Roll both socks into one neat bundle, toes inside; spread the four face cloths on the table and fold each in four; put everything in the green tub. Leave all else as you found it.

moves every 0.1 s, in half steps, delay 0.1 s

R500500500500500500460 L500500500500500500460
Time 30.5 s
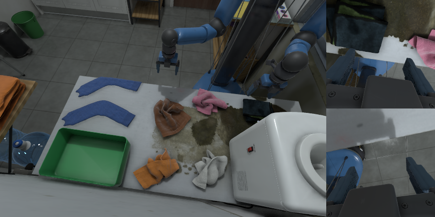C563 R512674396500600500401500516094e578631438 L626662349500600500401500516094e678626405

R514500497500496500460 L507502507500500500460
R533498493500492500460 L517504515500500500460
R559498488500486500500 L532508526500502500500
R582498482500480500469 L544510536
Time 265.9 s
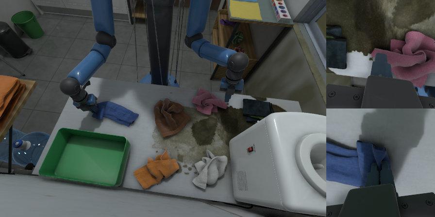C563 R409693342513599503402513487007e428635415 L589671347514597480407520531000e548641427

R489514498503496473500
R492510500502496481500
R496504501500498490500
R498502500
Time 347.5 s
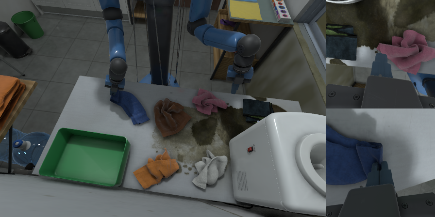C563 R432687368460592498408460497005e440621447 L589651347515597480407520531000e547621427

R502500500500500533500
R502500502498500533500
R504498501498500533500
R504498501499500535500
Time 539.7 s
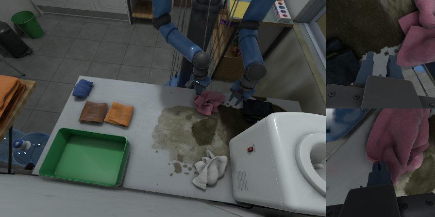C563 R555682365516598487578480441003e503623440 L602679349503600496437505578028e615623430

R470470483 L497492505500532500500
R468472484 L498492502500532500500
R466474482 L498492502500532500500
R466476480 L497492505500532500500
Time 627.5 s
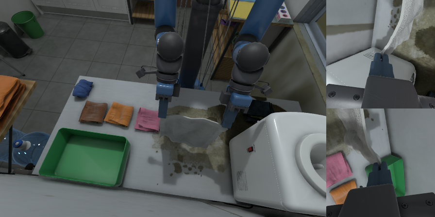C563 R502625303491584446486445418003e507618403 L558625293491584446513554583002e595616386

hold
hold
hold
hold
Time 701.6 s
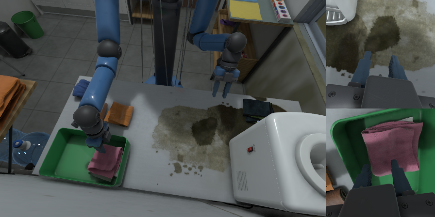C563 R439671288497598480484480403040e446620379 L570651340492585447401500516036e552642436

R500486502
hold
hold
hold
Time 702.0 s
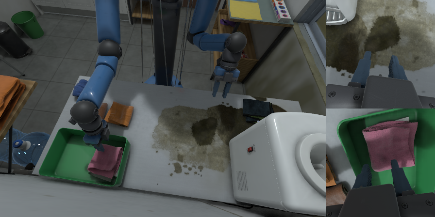C563 R439668288496598480484479403040e446621379 L570651340492585447401500516036e552642436

R504498507500508498508
R505496515500518498500
R509494525500526500500
R512494530500532500500
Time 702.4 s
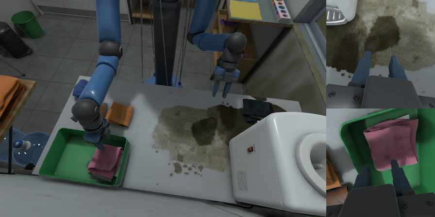C563 R439667290495598480475479405040e447622381 L570651340492585447401500516036e552642436

R513494534500534500500
R513494534500536500500
R515494534500536500500
R513496534500534500500
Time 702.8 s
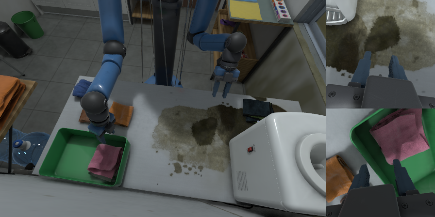C563 R443666299490598482448479417048e450627387 L570651340492585447401500516036e552642436

R513496534500534500500
R513500536502536500500
R513504536502536500500
R513510536502534500500
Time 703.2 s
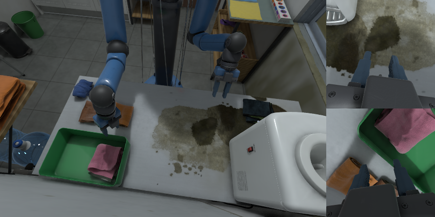C563 R445666305486598485430479431048e451629391 L570651340492585447401500516036e552642436

R516514538502534498500
R514520538502536498500
R514522538502536498500
R516524540502536498500
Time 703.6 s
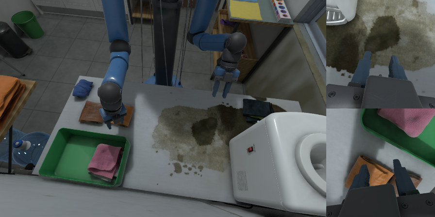C563 R449670315483598491413481455048e453633397 L570651340492585447401500516036e552642436

R516524540502534498500
R514524540502534498500
R514522538501536496500
R515524536501536496500
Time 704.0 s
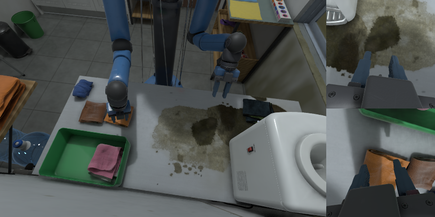C563 R452675322483598495404483477048e454635402 L570651340492585447401500516036e552642436

R513526536502534498500
R513528536500534500500
R514534538501534504500
R513540536501534506500
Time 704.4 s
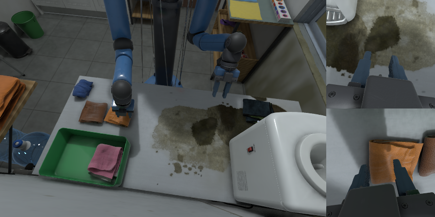C563 R456682331483599501402483506048e455638409 L570651340492585447401500516036e552642436

R510536529501528506500
R508526519501518504500
R504514511500510502500
hold
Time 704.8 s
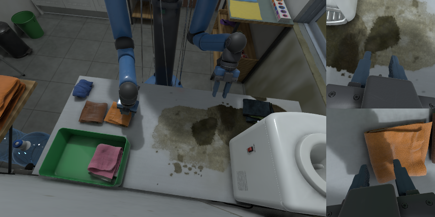C563 R457688336480598504404480521048e455639412 L570651340492585447401500516036e552642436

hold
hold
R500508500500500500505
R498520500
R498530500500500498500
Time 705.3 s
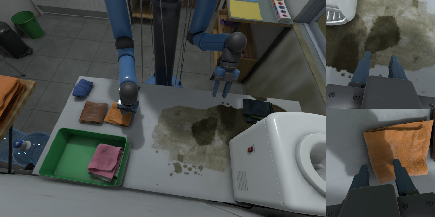C563 R457689336480598504405480522048e455639412 L570651340492585447401500516036e552642436

R498536500
R498532500500500498500
R498524500
R500512500
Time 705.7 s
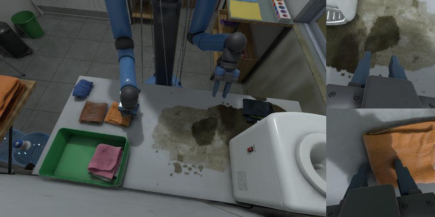C563 R457696336481598504404481522053e455639413 L570651340492585447401500516036e552642436

R500504500
hold
hold
R488502502502500510477
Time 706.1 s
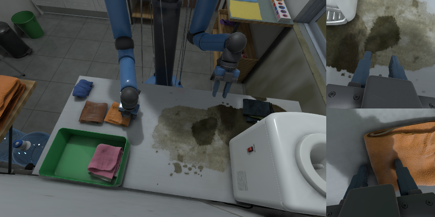C563 R457697336481598504404481522053e455639413 L570651340492585447401500516036e552642436

R480502504504500522500
R484502503503500518500
hold
hold
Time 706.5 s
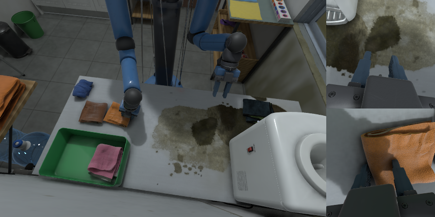C563 R455697336471596506407471521036e456639411 L570651341492585447401500516036e552642436

hold
hold
hold
R491502504505500515490
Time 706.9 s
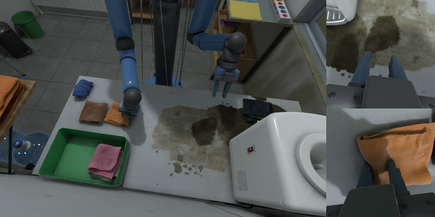C563 R454697336471595506407470521030e456639411 L570651340492585447401500516036e552642436

R483502505508500529490
R484504503504500522490
R488506502502500510500
R494504501500500502490
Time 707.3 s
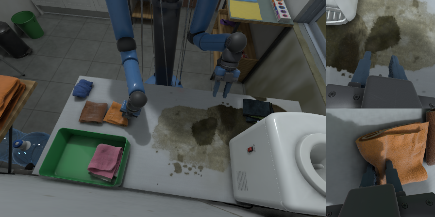C563 R452697337458590509412457520023e458638409 L570651340492585447401500516036e552642436

R496504501500500500490
R496504501500500500490
hold
R500504500500498500492
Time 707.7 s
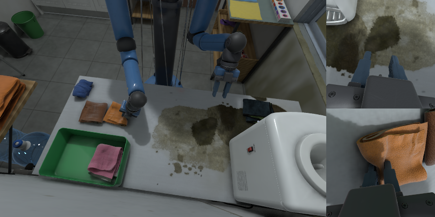C563 R452697337458590509412457520016e458638409 L570651340492585447401500516036e552642436

R500504500500498500492
R500502500500500500492
hold
R500506500500500500493
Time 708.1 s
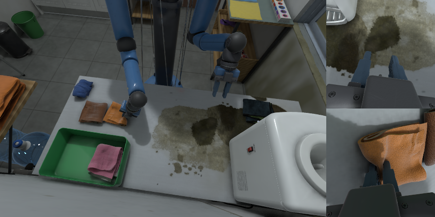C563 R452697337457590509412456520013e458638409 L570651341492585447401500516036e552642436

R500506500500500500493
R500504502500500498493
hold
hold
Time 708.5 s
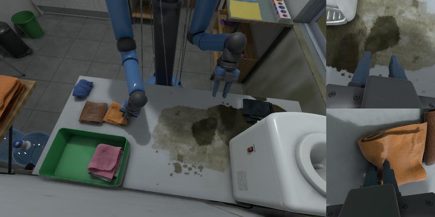C563 R452696337457590509412456520012e458638409 L570651340492585447401500516036e552642436

hold
R500506500
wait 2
R498494500498500492500
R494480501495500485500
R492462500493500475495
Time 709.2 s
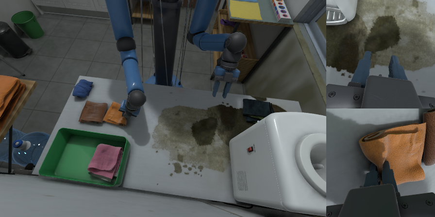C563 R451695337460591508411460520011e457638410 L570651340492585447401500516036e552642436

R491446498489498467495
R487442496488494468495
R485444495488492470500
R486448491489488474500
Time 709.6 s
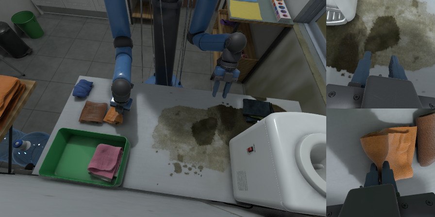C563 R449684337482598499404482520010e453640415 L570651340492585447401500516036e552642436

R486450489490484480500
R487460488492476491500
R489466488494470501500
R492468489495466507500
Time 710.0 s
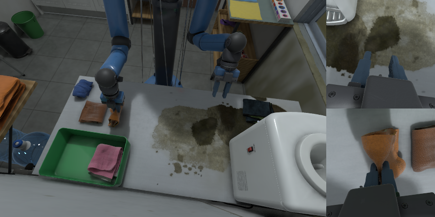C563 R446674334494599491400494506010e450640416 L570651340492585447401500516036e552642436

R492468489494466509500
R489468488494466509500
R487468488494466509500
R488470490494466511500
